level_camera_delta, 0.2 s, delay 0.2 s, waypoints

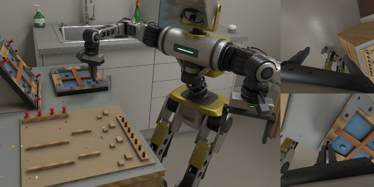R -207 581 1344, 3 100 7, -92 0 39, 8. L 329 467 700, 0 100 0, -96 0 30, 110. Base. Camera 671, 2 45 89, 100 -6 0

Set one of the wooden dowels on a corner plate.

R500507506500500500492 L499500499 B500500500
